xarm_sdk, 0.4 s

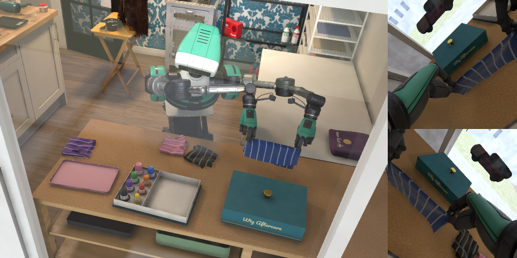R 593 178 960, 0 0 -100, 98 -20 0, 0, tips 17 43 123, 24 55 125, 5 52 123, -10 43 56, -22 42 51. L 671 384 958, -1 -1 -100, -84 54 0, 0, tips 12 -46 124, 22 -43 123, 7 -59 125, -10 -43 56, -22 -42 51. Base. Camera 1892 -365 1993, -79 17 -59, 16 98 7
right.set_servo_cartesian([592.7, 178.5, 960.4, -179.9, -0.2, 78.2])
right.set_gripper_position(0)
right.move_thumb(16.7, 42.6, 122.6)
right.move_index(23.5, 54.6, 125.2)
right.move_middle(5.3, 51.6, 123.5)
right.move_ring(-10.4, 42.7, 56.3)
right.move_little(-22.0, 42.1, 51.3)
left.set_servo_cartesian([670.6, 383.7, 958.2, 179.8, -0.6, -122.5])
left.set_gripper_position(0)
left.move_thumb(11.7, -45.8, 123.9)
left.move_index(22.2, -43.3, 123.1)
left.move_middle(6.6, -59.2, 125.1)
left.move_ring(-10.0, -42.7, 56.1)
left.move_little(-21.7, -41.6, 51.0)
base.move(0.0, 0.0, 0.0)

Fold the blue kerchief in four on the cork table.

right.set_servo_cartesian([590.6, 169.4, 962.8, -179.9, -0.2, 79.2])
right.move_thumb(16.8, 55.7, 117.2)
right.move_index(21.5, 45.1, 121.1)
right.move_middle(5.9, 46.8, 121.2)
right.move_ring(-10.6, 43.0, 56.2)
right.move_little(-21.3, 41.6, 52.0)
left.set_servo_cartesian([664.4, 376.4, 961.0, 179.8, -0.6, -121.8])
left.move_thumb(16.5, -64.8, 115.6)
left.move_index(21.0, -40.6, 121.4)
left.move_middle(5.6, -50.3, 121.3)
left.move_ring(-10.1, -42.9, 55.9)
left.move_little(-21.0, -40.8, 51.7)
base.move(0.1, 0.0, 0.0)
